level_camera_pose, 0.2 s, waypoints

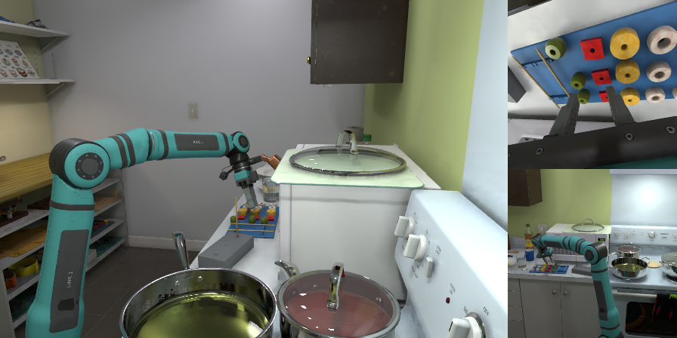R -10 424 1243, 28 91 -30, 22 24 94, 42. Base. Camera 491, 0 23 97, 100 2 0
R498606561528591470522524594042 B500500500

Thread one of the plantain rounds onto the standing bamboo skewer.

R501606563531588464540522589042
